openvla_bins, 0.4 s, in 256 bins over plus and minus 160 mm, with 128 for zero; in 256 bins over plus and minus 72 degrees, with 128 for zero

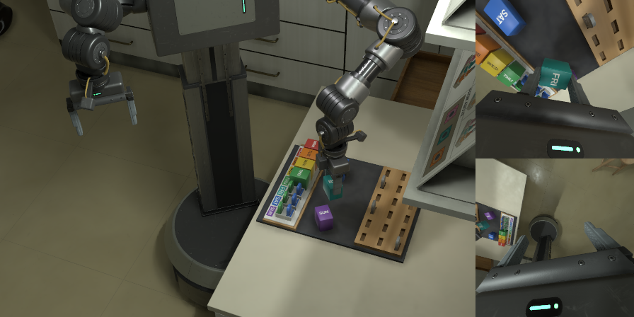R -291 -78 1622, 7 70 72, -97 20 -10, 110. L 258 65 1990, 7 70 71, 27 68 -69, 51. Base. Camera 1606, -7 -70 -71

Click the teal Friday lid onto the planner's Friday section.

128 128 128 128 128 128 255 76 112 149 124 87 85 92 128 128 128
